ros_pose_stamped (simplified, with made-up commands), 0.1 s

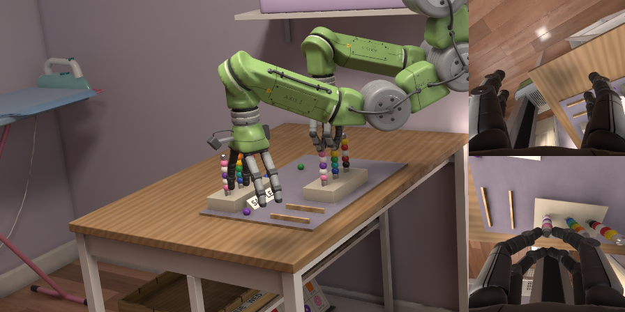R 413 55 148, 0 1 -100, 6 -100 -1, 12, tips 18 -13 146, 18 14 146, -18 8 144, -18 -7 144. L 408 435 157, 0 -1 -100, 84 -54 0, 126, tips 18 74 147, 18 -74 147, -18 -74 147, -18 74 147. Base. Camera -432 1773 676, 53 -80 -27, -85 -52 -11
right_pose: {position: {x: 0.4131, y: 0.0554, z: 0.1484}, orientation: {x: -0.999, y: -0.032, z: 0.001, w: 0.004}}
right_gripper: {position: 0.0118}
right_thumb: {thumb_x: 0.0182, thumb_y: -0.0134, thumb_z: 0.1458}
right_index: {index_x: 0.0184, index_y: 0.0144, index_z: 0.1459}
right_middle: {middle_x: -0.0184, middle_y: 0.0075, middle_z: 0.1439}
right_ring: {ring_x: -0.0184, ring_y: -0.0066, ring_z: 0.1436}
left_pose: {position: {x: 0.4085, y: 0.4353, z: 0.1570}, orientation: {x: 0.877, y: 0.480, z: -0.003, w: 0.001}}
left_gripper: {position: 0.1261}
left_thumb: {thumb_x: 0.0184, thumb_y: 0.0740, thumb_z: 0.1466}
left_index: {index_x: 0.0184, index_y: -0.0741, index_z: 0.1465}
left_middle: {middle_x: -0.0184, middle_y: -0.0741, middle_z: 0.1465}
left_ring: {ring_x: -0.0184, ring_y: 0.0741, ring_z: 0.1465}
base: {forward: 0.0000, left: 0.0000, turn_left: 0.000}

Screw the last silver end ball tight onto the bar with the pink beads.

right_pose: {position: {x: 0.4132, y: 0.0584, z: 0.1478}, orientation: {x: -0.999, y: 0.042, z: 0.001, w: 0.003}}
right_gripper: {position: 0.0000}
right_thumb: {thumb_x: 0.0182, thumb_y: -0.0004, thumb_z: 0.1408}
right_index: {index_x: 0.0184, index_y: -0.0046, index_z: 0.1379}
right_middle: {middle_x: -0.0184, middle_y: -0.0035, middle_z: 0.1379}
right_ring: {ring_x: -0.0184, ring_y: 0.0044, ring_z: 0.1386}
left_pose: {position: {x: 0.4084, y: 0.4353, z: 0.1571}, orientation: {x: 0.878, y: 0.480, z: -0.002, w: 0.002}}
